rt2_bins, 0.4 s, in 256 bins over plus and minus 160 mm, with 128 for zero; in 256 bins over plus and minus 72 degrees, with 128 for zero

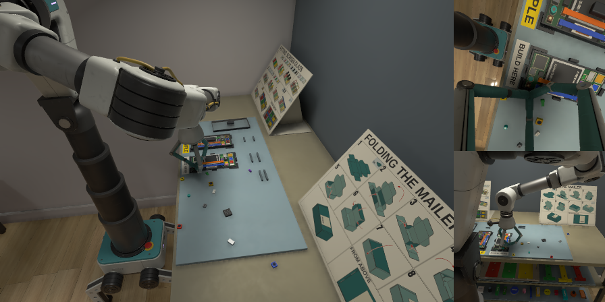R 372 -78 12, 0 0 -100, 98 -21 0, 0, tips 0 -6 165, 5 3 166, -5 3 165. Base. Camera 432 -774 633, 6 79 -61, 99 -11 -4

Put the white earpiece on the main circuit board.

0 143 101 128 128 128 71 229 128 124 129 132 130 129 123 130 129 128 128 128
